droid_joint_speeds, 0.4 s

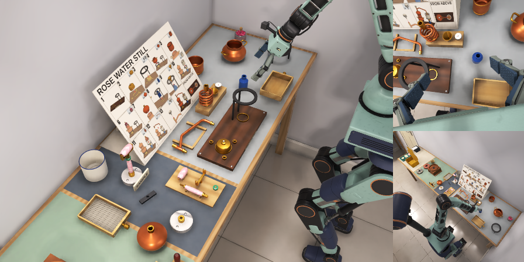R joints -12 21 -28 131 84 25 73, 512 -37 172, 48 16 -86, 30 -95 -1, 138. Torso joints 342. Base. Camera 108 1176 1167, 33 -59 -74, -88 -48 -1

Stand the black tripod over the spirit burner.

[0.41, 0.21, -0.15, -0.12, 0.08, 0.19, -0.17, 0.00, 0.000, 0.000, 0.000, 0.000]
